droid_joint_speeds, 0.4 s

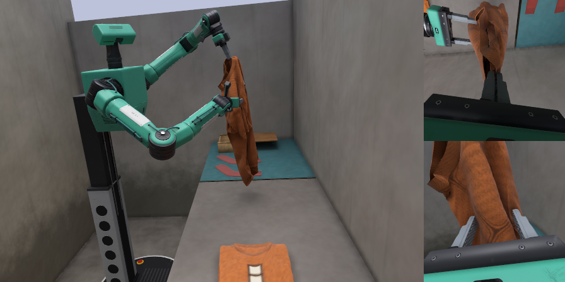R joints 58 31 -60 100 103 -25 -37, 643 55 586, 28 96 -9, 96 -28 0, 66. L joints 125 30 -93 90 -79 93 45, 627 125 808, 38 1 -92, 23 97 10, 3. Torso joints 938. Base. Camera 707 -1529 840, -12 95 -28, 99 10 -8

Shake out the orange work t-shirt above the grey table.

[0.00, 0.01, 0.00, 0.02, -0.01, 0.01, 0.02, 0.40, 0.00, 0.00, 0.00, 0.00, 0.00, 0.00, 0.00, 1.00, 0.000, 0.000, 0.000, 0.000]
